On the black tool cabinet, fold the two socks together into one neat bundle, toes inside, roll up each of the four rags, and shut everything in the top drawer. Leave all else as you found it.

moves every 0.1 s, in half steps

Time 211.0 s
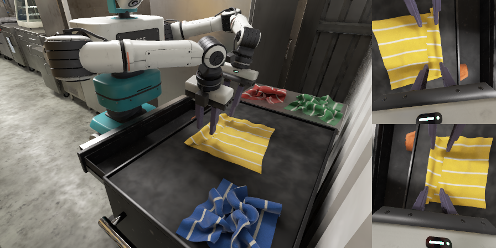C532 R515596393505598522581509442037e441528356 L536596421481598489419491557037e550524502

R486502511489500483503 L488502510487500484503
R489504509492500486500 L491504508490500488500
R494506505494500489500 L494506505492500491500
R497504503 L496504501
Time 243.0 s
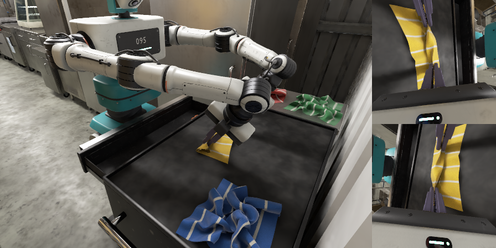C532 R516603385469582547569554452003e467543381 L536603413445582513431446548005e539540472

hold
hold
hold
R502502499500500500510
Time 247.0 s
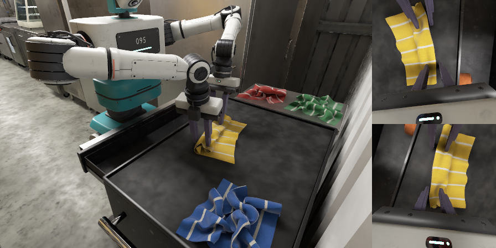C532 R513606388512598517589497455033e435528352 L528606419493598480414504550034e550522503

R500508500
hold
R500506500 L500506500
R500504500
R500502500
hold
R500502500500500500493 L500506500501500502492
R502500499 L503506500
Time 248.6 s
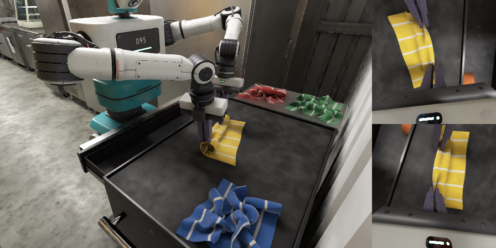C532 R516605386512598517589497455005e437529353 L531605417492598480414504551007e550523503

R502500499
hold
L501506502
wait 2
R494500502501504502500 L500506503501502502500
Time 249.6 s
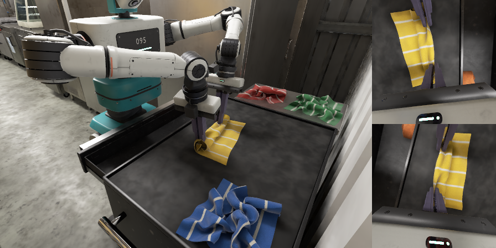C532 R511604389512598517586498449005e433528352 L530605418491598481416502554006e550523503

R477492513501514502500 L491494508503510503500
R480490513501512502500 L492490506503510503500
R482488512503512503500 L494488505503508503500
R485486510506510508500 L492484506506506508500
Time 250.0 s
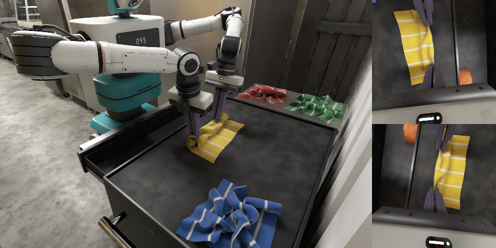C532 R506602392512598517579501439004e430526351 L528603420486598484421499561005e550523503

R489484509511506514500 L492482506510504512500
R491480508515502519500 L494480505514502517500
R492478506518500522500 L495478507516500520500
R494478505515500519500 L494480505515500519500
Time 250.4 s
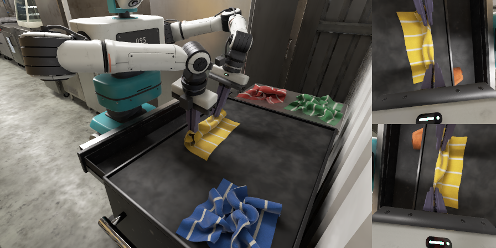C532 R505597394499596528577519439004e433526352 L526598421473596495423482561004e550524500

R495482504511500514500 L494484505511500514500
L497490503506500508500
R500498500
R500500500
hold
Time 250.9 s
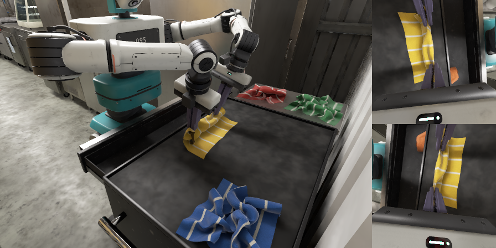C532 R504595394495595531576524440004e435526353 L526596421468595499424475560004e549525497

R500500500501500502500
R502498499504500505500 L502498499505500503500
R503496497508500509500 L503496497509500508500
R505494496511500514500 L505494496511500514500
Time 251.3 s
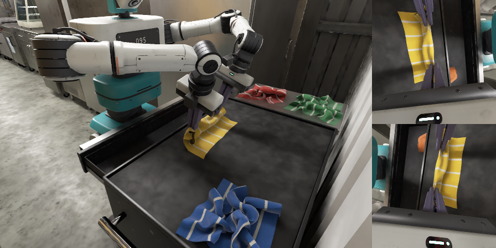C532 R505595394490593535574531441004e437527354 L526595421464593503425469559004e549525495

R505492496513500516500 L505492496512500518500
R506492495514500517500 L505492496514500517500
R506492495514500517500 L505492496514500517500
R505494496511500514500 L505494496511500514500
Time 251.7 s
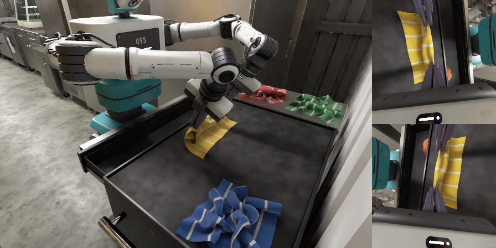C532 R506593393478587545569546445004e445531358 L527593420452587511430454555004e547529487

R503494497507500512500 L503496497510500510500
hold
hold
R500500500500500500500 L501500502500500500500
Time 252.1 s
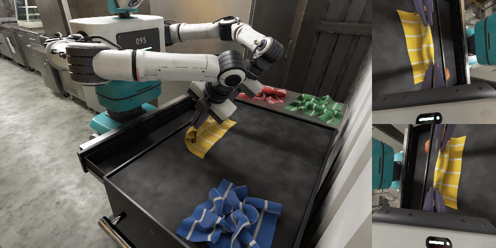C532 R506592393475585547568550446004e448532360 L527593420449585515432450553004e545531483

hold
hold
R494504505503500503500 L494502505503500503500
R486506511504500505500 L486504511504500505500
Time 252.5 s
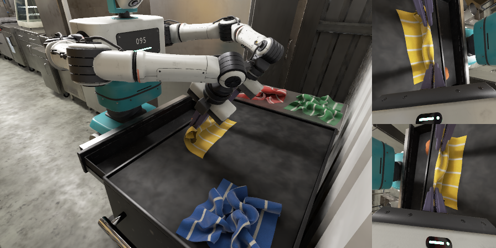C532 R505593393473584548567552447004e448532360 L527593421447584515433448553004e545531483

R478506515506500508500 L480508516506500508500
R475506520508500509500 L475508520508500509500
R473506521509498511500 L473506521509500511500
R472504523509498511500 L473504521509500511500
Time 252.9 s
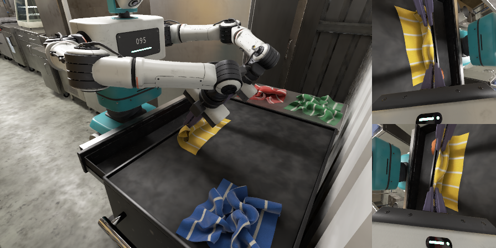C532 R501594397468579552564558450004e447535359 L522595424442579519436442550004e546533485

R472502523509500511500e493506495 L472502523509500511500
R471500521509500511500e492502493 L472500523509500511500e502502509
R472498523509500511500 L472498523509500511500
R472498523509500511500 L473498524509500511500
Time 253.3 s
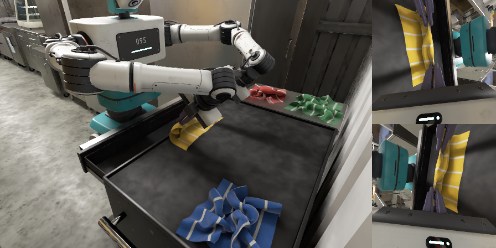C532 R493594403461572557558567454004e445536358 L515595430435572525442433546004e547534486

R472498523509500511500 L473498524509500511500
R472500523508500509500 L472498523508500509500
R473506521506500508500 L472506523506500508500
R473512521505500506500 L473514521505500506500
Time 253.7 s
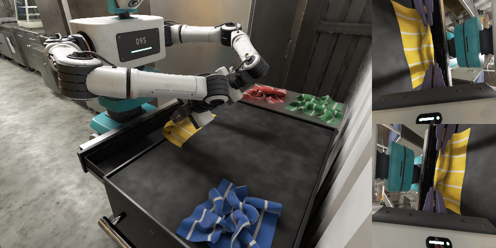C532 R487595408457566561553573458004e443538356 L509596435431566528447427542004e548537489

R480520516 L480520516
R486524508501500502500 L488524510501500502500
R494524505501500502500 L494524505
R497522503 L497522503
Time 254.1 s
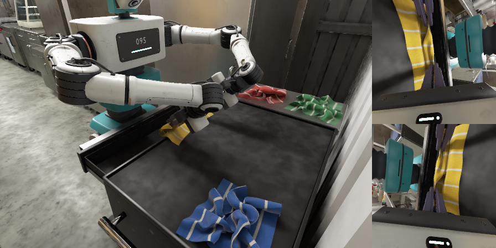C532 R485600410456565562552575459004e442541355 L506601437430565529448426541004e549540491

R498514501 L500514503
hold
hold
hold
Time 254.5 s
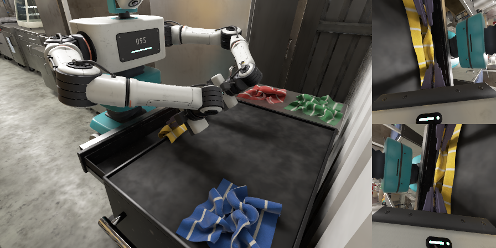C532 R485601410456565562552575459004e442542355 L506602437430565529448426541004e549541491

hold
hold
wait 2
R505500496 L505500496
R509498492 L509498492
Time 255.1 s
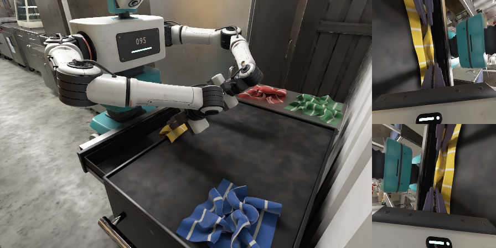C532 R485601409456565562552575459004e442542355 L507602436430565529447426541004e549541490

R511494491 L512494490
R511490488 L514490489
R514492486 L514492489
R516496487 L514496489
